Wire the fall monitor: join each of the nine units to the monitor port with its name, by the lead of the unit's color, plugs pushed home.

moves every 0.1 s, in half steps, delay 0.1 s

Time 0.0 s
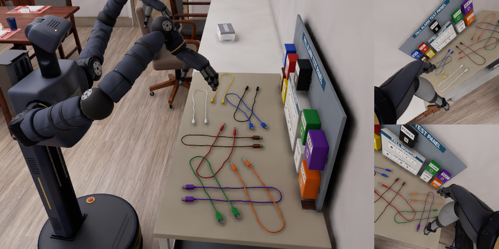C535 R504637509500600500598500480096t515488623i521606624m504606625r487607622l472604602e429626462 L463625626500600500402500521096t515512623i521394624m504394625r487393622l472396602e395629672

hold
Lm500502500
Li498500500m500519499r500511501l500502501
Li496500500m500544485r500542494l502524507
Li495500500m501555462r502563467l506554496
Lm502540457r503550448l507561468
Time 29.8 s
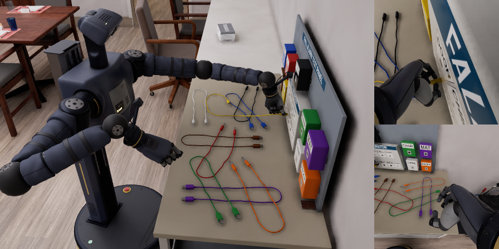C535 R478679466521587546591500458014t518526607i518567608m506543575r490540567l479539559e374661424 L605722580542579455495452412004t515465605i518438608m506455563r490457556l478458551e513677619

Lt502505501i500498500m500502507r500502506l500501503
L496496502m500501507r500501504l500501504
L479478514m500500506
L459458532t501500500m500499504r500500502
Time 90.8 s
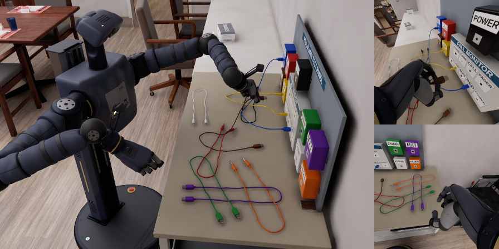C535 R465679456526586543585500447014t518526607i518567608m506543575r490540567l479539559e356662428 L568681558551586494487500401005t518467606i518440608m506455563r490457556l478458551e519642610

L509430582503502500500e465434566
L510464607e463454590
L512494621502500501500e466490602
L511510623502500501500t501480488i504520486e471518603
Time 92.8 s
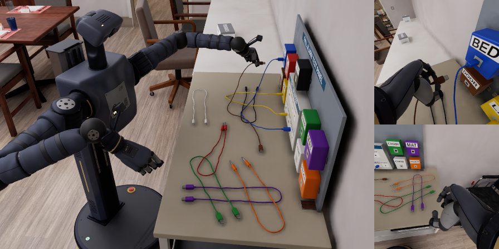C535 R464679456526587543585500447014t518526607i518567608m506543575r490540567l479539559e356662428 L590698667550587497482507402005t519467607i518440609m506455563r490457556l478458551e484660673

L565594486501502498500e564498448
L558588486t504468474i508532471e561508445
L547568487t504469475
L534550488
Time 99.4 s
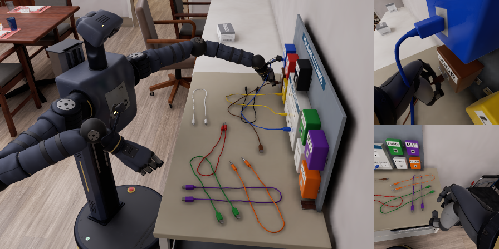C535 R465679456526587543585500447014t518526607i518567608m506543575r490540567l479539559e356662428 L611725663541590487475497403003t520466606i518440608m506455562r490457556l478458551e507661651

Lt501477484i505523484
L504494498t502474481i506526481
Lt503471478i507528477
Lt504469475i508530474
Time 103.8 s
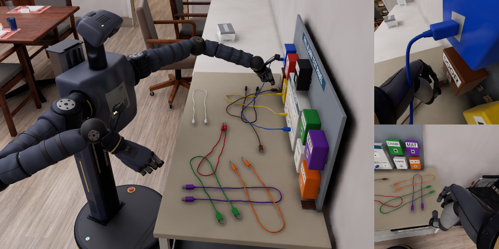C535 R465679456526587543585500447014t518526607i518567608m506543575r490540567l479539559e356662428 L610724663549587490487496401000t517460606i519449608m507457572r490460563l479461557e506660652

L508502499m500500497r500499498l500499498
L508502499
L510500497i501501499r500499499
L506500499
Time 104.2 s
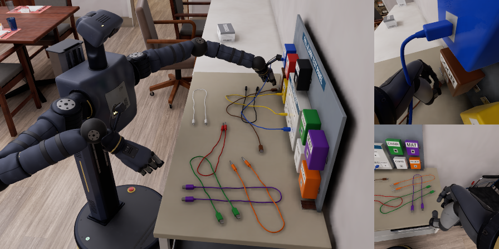C535 R465679456526587543585500447014t518526607i518567608m506543575r490540567l479539559e356662428 L612724662549587490487496401000t517461606i519449608m507457568r490459561l479460555e507661650

hold
hold
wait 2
L492500501
L483500502
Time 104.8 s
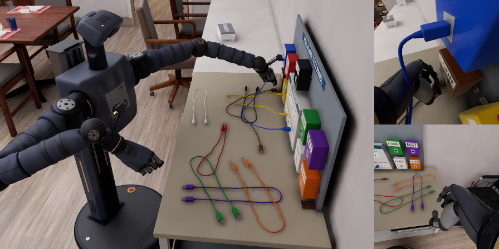C535 R465679456526587543585500447014t518526607i518567608m506543575r490540567l479539559e356662428 L613724662549587490487496401000t517460606i520449608m507457568r490459560l479460555e508661649

L478498503
L476498502
L478500503
L483500502
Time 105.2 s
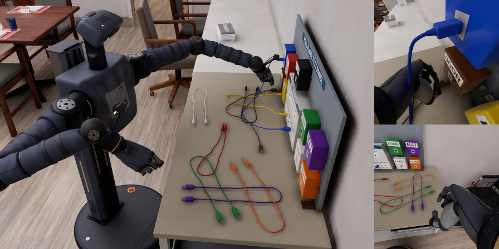C535 R465679456526587543585500447014t518526607i518567608m506543575r490540567l479539559e356662428 L608724663549587490487496401000t517460606i520449608m507457568r490459560l479460555e504660654

L490500500
hold
hold
L500500500
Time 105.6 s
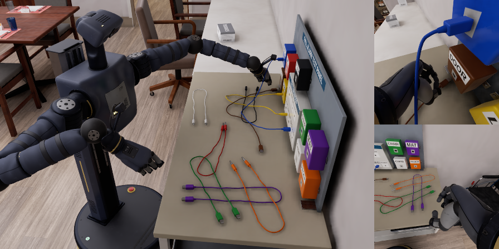C535 R465679456526587543585500447014t518526607i518567608m506543575r490540567l479539559e356662428 L606724663549587490487496401000t517460606i520449608m507457568r490459560l479460555e502660657

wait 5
Li500502498
hold
Li500502499
hold
hold
L504504501504498501500t501500500i500500499r500500501
L508508503509496504500t500505500i499493500m500500503r500500502l500500502
L508508503t500511502i498486501m500500505r499499503l500501504
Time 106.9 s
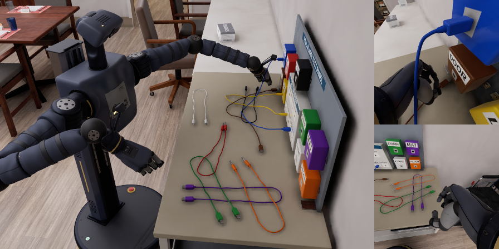C535 R465679456526587543585500447014t518526607i518567608m506543575r490540567l479539559e356662428 L606724664549587491488497401000t517461606i520449608m507457568r490459561l479460555e503660656

L504504501503498502500t500512502i498485501m500500505r499499503l500501504
Li498490500r500500502
Lt500504499r500500502
L502500501r500501501
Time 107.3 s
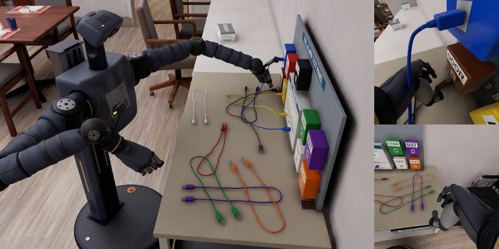C535 R465679456526587543585500447014t518526607i518567608m506543575r490540567l479539559e356662428 L607726664547588495489500401012t517472608i518433608m507457574r490458564l478461559e505661653

Lr500501501
Lr500501501
hold
L500502500501498498500t500496500i500504500
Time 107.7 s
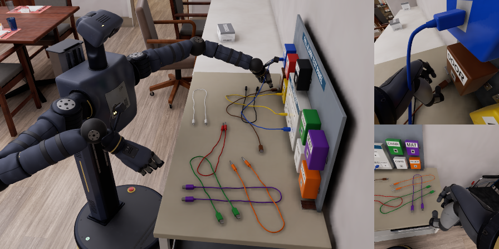C535 R465679456526587543585500447014t518526607i518567608m506543575r490540567l479539559e356662428 L607726664547588495490500401014t517474606i517432608m507457574r490460566l478461559e505661653

L510516497500486493500t500493498i501507497m500500499r500500499l500500499
L516530495501474486500t500498500i500503500m500500501r500500501l501500500e531514456
L516536495500476487500t500493497i501507497m500500499r500500499l501500499
L508532499502486491500t502485493i503515492m500500497r500500497l501499498
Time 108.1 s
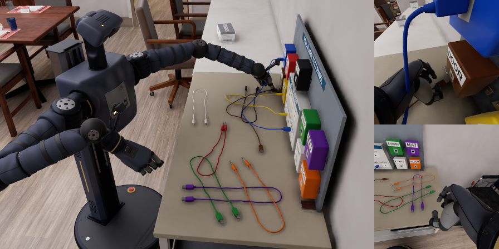C535 R465679456526587543585500447014t518526607i518567608m506543575r490540567l479539559e356662428 L610730664553585501502501400007t517469605i518437607m507457574r490460566l479461559e509663648

L502522501501492496500t500501500i500501500m499500500r500500501l500500501
L498510503t500507503i499493504r500500502
L497502508m500500502r500500502
L498504513t499507504i499494503
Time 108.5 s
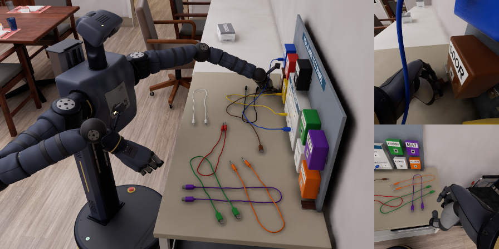C535 R464679456526587543585500447014t518526607i518567608m506543575r490540567l479539559e356662428 L610733664555583504507500400003t519466604i518439607m506457573r490460566l479461560e511666644

L497508518t498505503i499498500m500500501
L496512519t498504503
L498516516t497502503i500501500
L500518510t497497501i500504500
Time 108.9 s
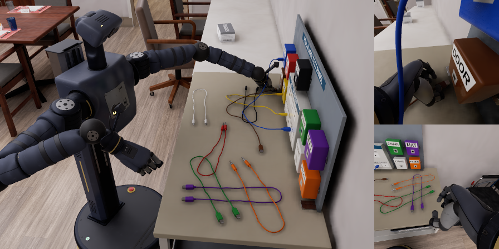C535 R464679456527586543585500447014t518526607i518567608m506543575r490540567l479539559e356662428 L610733667556583504507500400010t520471606i518436607m506457574r490460566l479461560e510666645

R503500502 Lt497495500i500505500
Li500505500
Li501505500
Lt497499502i501505500
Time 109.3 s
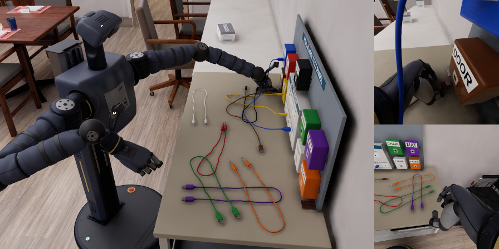C535 R464679456527586543585500447014t518526607i518567608m506543575r490540567l479539559e356662428 L610733667556583504507500400002t521466604i518441608m506457574r490460566l479461560e510666645

Lt497500502i501505500
Lt497499503i500505500
Li500504500
Lt497499503
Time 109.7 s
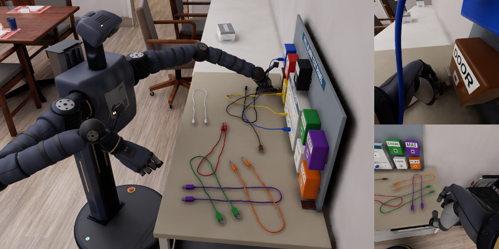C535 R464679456527586543585500447014t518526607i518567608m506543575r490540567l479539559e356662428 L610733667556583504507500400000t521462604i519447608m506457574r490460566l479461560e510666645

Lt497499502
Lt497499502
L500512503t497499502
L500508503
Lt497499502
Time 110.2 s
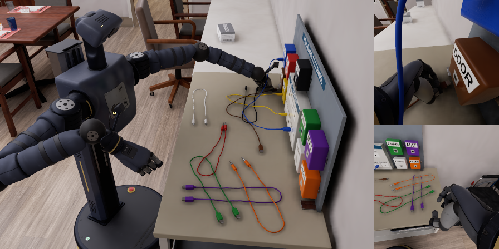C535 R464679456527586543585500447014t518526607i518567608m506543575r490540567l479539559e356662428 L610733667556583504507500400000t521459604i519447609m506457574r490460566l479461560e510666645

Lt497498502
Lt497503501
Lt498495497i502510493m500500498r500500498l500500498
Lt501483488i505521483m500500497r500500497
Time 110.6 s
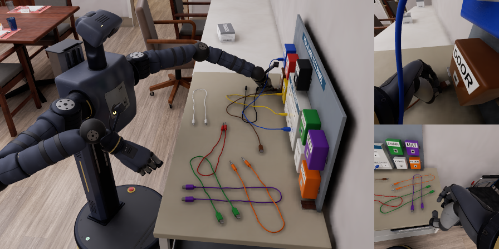C535 R464679456527586543585500447014t518526607i518567608m506543575r490540567l479539559e356662428 L610733668556583504507500400000t520458605i519447609m506457574r490460566l479461560e510666646

Lt503473479i507528473m500500497r500500497l501500497
L500510503t504471475i507528471m500500497r500500497l501499497
Lt503475479i506524477m500500497r500500497
L500510503500502503500t502479481i505522480l500500498
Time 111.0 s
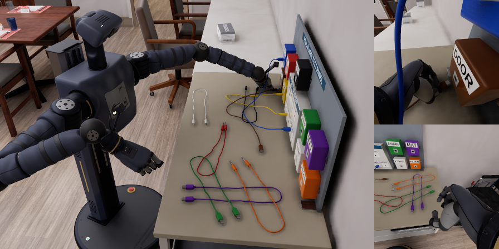C535 R464679456527586543585500447014t518526607i518567608m506543575r490540567l479539559e356662428 L610733668556583504507500400000t520457605i519449607m506457570r490460562l479460556e510666646

Lt501484488i504517487
Lt498503504i500497503m500500502r500500502l501500501
Lt496527512i496471511m500501503r500499504l501501503
Lt496537512i495462512m500501504r500500504
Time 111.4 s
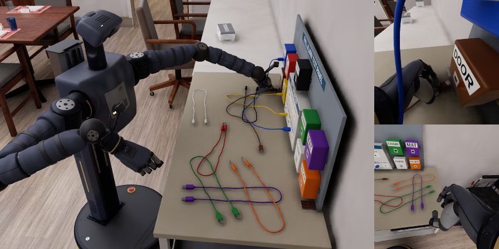C535 R464679456527586543585500447014t518526607i518567608m506543575r490540567l479539559e356662428 L610733668555583504506500400000t520458605i519447609m506457570r490460562l479460556e510666646

Lt494538510i496470506m500499504l500500502
Lt492537505r500500502l500500501
Lt491532502i500498500m500499501l500500501
L506524492t488527500i500501500l500500501
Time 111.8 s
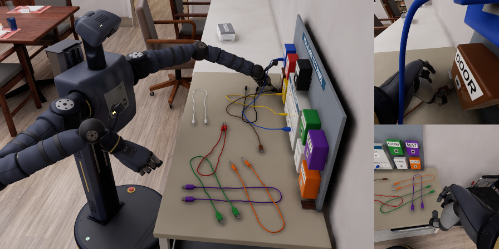C535 R464679456527586543585500447014t518526607i518567608m506543575r490540567l479539559e356662428 L609732668556583503506499400045t520494617i515412618m506456574r490460566l479461559e509665647

L501504498t496500500
L494492498t497490501i500502500
L490480500t498485501i500503500
L488468499t500489500
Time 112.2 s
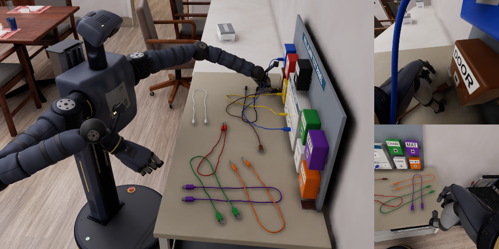C535 R465679456526587543585500447014t518526607i518567608m506543575r490540567l479539559e356662428 L609732668555584504506501400050t513500617i515413618m506456574r490460566l479461559e509665647

L488470499
L493480500
Lt502499500
hold
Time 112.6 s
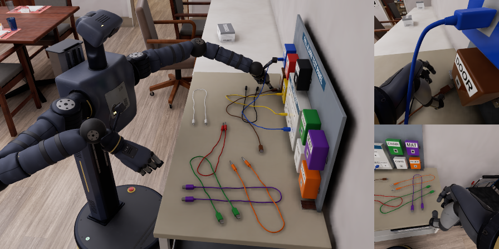C535 R464679456526586543585500447014t518526607i518567608m506543575r490540567l479539559e356662428 L607727667555584504506500400041t514492617i515415618m506456574r490460566l479461559e507662651

Li500501499
Lt501492491i501509489
L498498499t501488489i501512489
Lt501490491i501510492
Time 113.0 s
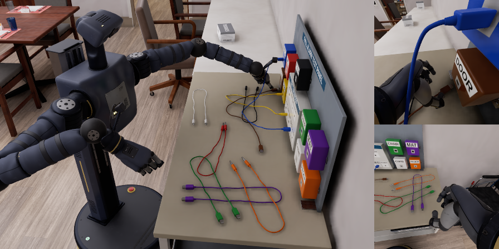C535 R464679456526587543585500447014t518526607i518567608m506543575r490540567l479539559e356662428 L607727668555584504506501400032t516486612i516422612m506456574r490460566l479461559e507662651

Lt501492497i501509499
Lt501497499i501505500
Li500504500
Lt500499500
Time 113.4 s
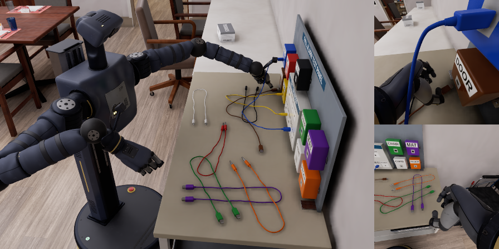C535 R465679456526587543585500447014t518526607i518567608m506543575r490540567l479539559e356662428 L607727668555584504506501400018t517477606i517432608m506457574r490460566l479461559e507662651

Lt500498500i500501500
Lt499500500i500501500
Lt500496498i501505498m500500499r500500498l500500499
Lt501498500i500500501m500500501r499500500l500500501
Lt501496499i501503499m500500499r500500499l500500499
Lt500500501i499498501m500500501r500500501l500500501
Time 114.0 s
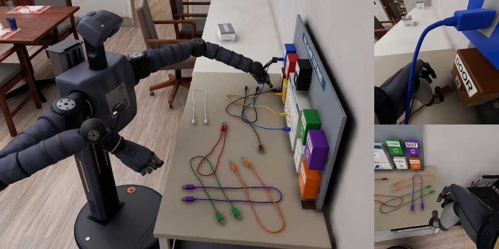C535 R465679456526587543585500447014t518526607i518567608m506543575r490540567l479539559e356662428 L607727668555584504506501400013t517474605i518435607m506457574r490460565l479461559e507662651

hold
Li500500501
L508506493498510506500t500499500i500501500
L520516483499526514500t501492497i502508496m500500498r500500498l501500498
L523526480501530516500t500496500i500502500m500500499r500500499l501500500
